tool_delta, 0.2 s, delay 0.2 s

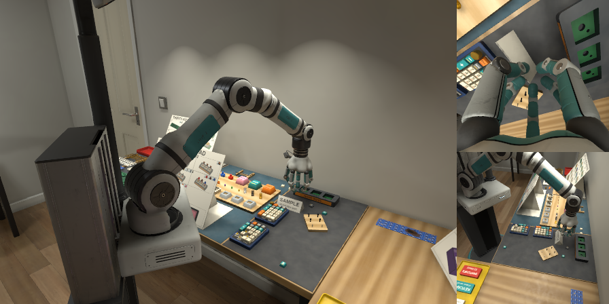R 289 556 1070, 0 100 0, 86 1 -51, 28, tips 0 -22 146, 21 -7 147, 13 18 147, -12 18 146, -20 -6 147. Base. Camera 644, -1 34 94, 100 2 0

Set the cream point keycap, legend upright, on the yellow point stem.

R501499500500500500499t500500500i500499500m500500499r500500500l500500500 B465578499
